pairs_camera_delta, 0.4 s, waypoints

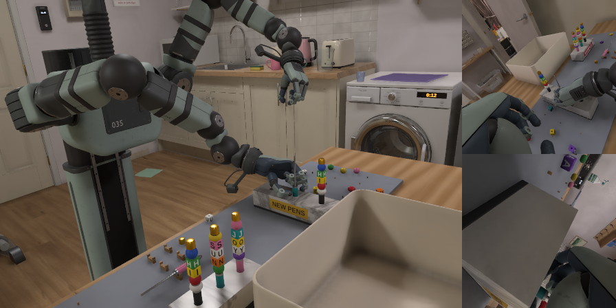R 149 87 793, 45 61 -65, 89 -22 41, 14, tips 14 21 90, 14 57 92, 5 37 62, -8 34 55. L 146 -130 946, -25 95 18, -38 -27 88, 12, tips 14 -22 91, 14 -57 92, 5 -37 63, -8 -34 56. Base. Camera 410, -8 -94 -32

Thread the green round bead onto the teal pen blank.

R: position x=-39 y=-22 z=+4 rotation rx=+6.3 ry=+1.8 rz=+1.2 grip=+1 thumb thumb_x=+0 thumb_y=+1 thumb_z=+0 index index_x=+0 index_y=-1 index_z=-1 middle middle_x=+0 middle_y=+0 middle_z=+1 ring ring_x=+0 ring_y=+0 ring_z=+0 | L: position x=+38 y=+40 z=+27 rotation rx=-2.5 ry=-17.5 rz=-5.2 grip=+3 thumb thumb_x=+0 thumb_y=+2 thumb_z=+0 index index_x=+0 index_y=-2 index_z=+0 middle middle_x=+0 middle_y=+0 middle_z=+0 ring ring_x=+0 ring_y=+0 ring_z=+0 | base forward=+0 left=+0 turn_left=+0.0
